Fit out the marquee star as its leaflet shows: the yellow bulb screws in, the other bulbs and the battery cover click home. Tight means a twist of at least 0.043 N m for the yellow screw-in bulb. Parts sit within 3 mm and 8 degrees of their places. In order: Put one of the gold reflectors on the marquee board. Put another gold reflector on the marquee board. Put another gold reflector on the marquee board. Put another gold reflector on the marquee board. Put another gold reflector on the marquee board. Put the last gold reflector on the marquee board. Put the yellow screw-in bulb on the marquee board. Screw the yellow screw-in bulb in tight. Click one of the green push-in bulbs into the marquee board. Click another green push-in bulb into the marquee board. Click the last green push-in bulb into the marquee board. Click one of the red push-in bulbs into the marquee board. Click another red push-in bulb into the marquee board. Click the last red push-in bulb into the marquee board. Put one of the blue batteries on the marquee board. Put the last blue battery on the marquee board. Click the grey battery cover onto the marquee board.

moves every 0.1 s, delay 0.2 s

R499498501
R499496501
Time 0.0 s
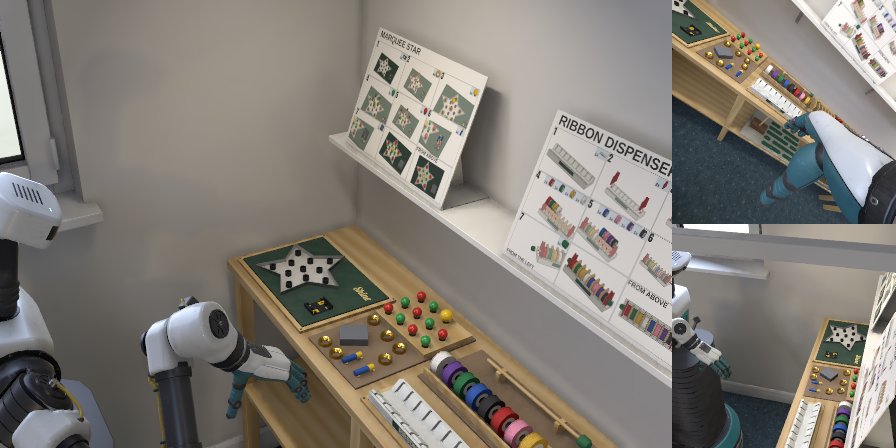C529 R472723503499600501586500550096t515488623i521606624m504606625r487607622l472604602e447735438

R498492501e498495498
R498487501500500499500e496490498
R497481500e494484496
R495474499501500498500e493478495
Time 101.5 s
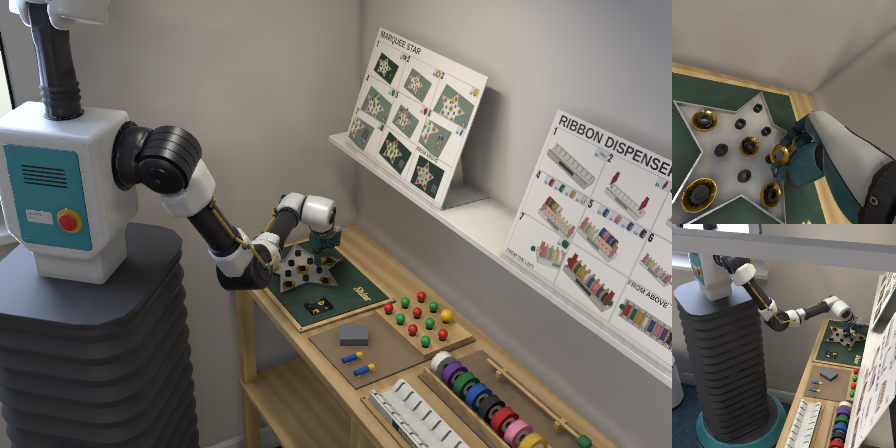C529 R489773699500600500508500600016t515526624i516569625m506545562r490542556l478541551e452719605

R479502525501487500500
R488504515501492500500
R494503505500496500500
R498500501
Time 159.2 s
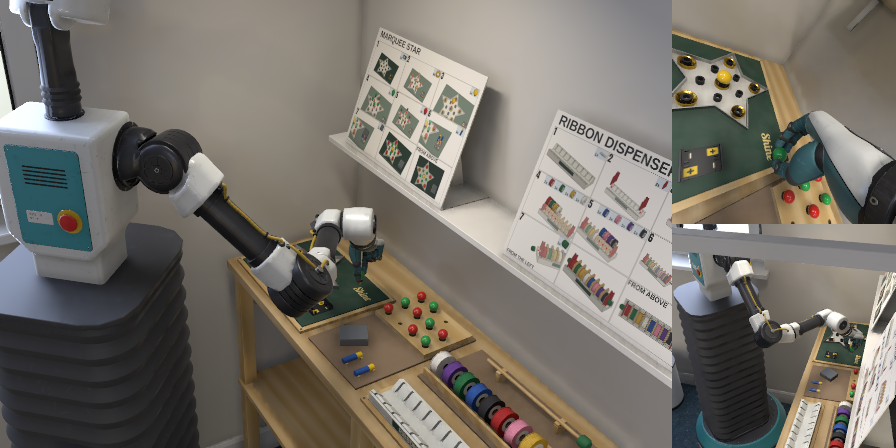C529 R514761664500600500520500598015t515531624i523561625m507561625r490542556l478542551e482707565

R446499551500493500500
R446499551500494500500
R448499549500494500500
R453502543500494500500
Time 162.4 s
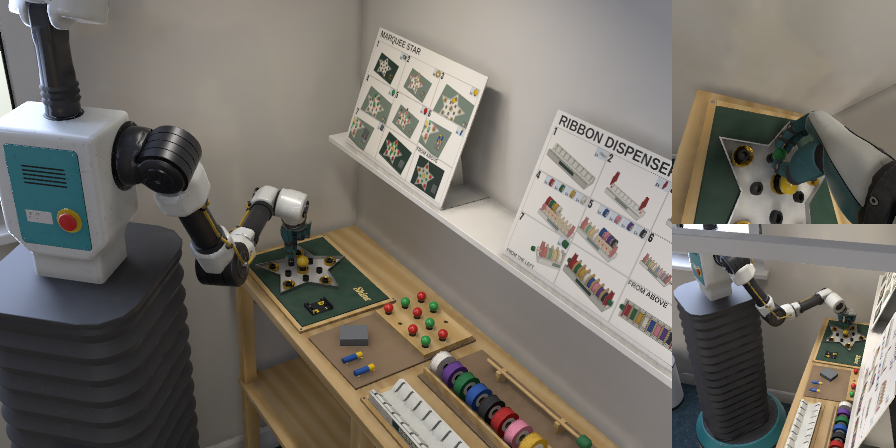C529 R471773704500600500500500600015t515531624i524561626m506561626r490543556l478542551e441722607

R499500499t501515495i499494498m500491496r500500501
R499503500t502524491i498490497m500487494
R499505500499500500500t502525490m500486493
R499506500t502525490i497488496m499485493r500500499
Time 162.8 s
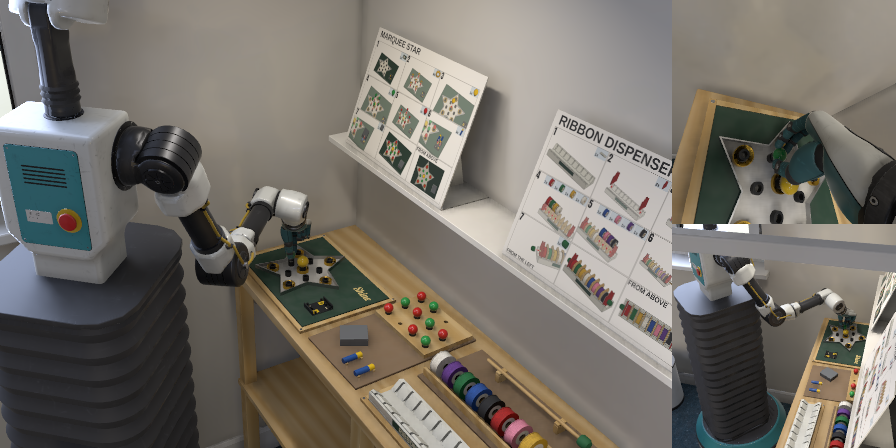C529 R471773704500600500500500600014t515531624i524560625m506561626r490543556l478542551e441722607

R499508499
R499511499i498489496
hold
hold
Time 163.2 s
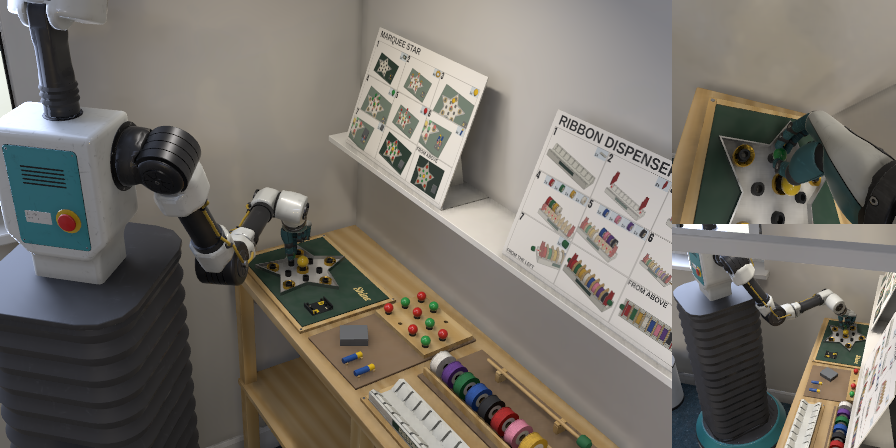C529 R471774705500600500500500600013t515532624i523559625m506560625r490543556l478542551e441721608

R499506499
R499502499
R499498499
R499496499
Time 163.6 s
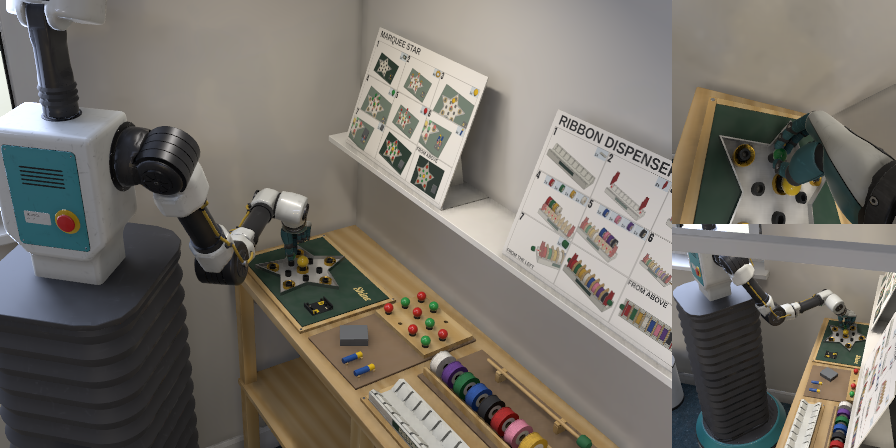C529 R471775705500600501500499600013t515531624i524558624m505559625r490543556l478542551e441721608

R499495499
Rt502519494i498492497m500491496
Rm500490496
Rt502522492i498490496m500489495
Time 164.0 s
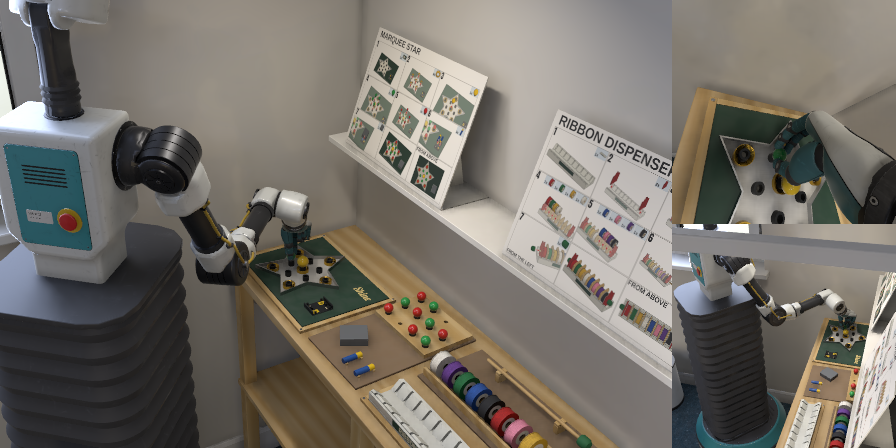C529 R471774704500600499500501600012t515532624i524558625m505560625r490543556l478542551e441721608

Rt503524491i498489496m500487494
Rt501512496i499494498m500493497
Rt500499500i499500500m499500500
Rt500497500i500502500m500502500
R499496499t500496500i500505500m500504500
Rt500492500i500510500m500510500r500499502l500499501
Rm500509500r500497503l500499504
